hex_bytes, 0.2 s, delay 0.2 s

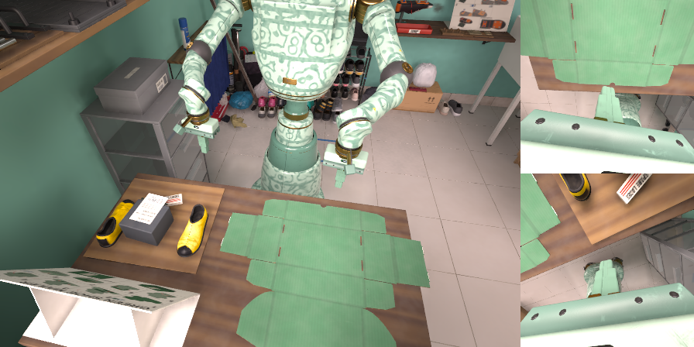R -198 650 787, 0 100 0, -93 0 37, 0. L 227 645 614, -1 100 -1, -93 0 37, 0. Base. Camera 838, -1 70 71, 100 1 0

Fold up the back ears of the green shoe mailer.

800800800800800800FFE800800800800800800FFF84181C80D
